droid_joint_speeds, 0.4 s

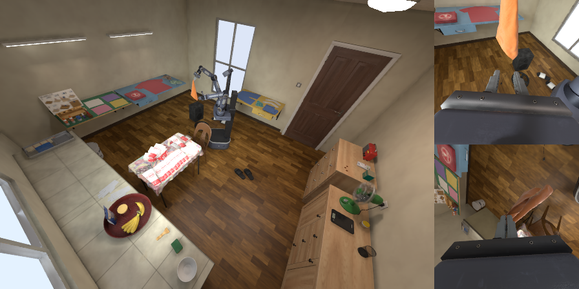R joints -15 26 33 44 -44 94 -65, 545 -125 550, 53 9 -85, -85 2 -53, 2. L joints -38 -4 -39 112 -138 -53 -90, 426 127 367, 39 -77 -50, -89 -45 0, 30. Torso joints 515. Base. Camera 332 2360 1563, -9 -70 -71, -99 3 10

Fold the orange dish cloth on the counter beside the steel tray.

[0.00, 0.00, 0.00, 0.00, 0.00, 0.00, 0.00, 1.00, 0.00, 0.00, 0.00, 0.00, 0.00, 0.00, 0.00, 0.73, 0.000, 0.305, -0.050, 0.217]
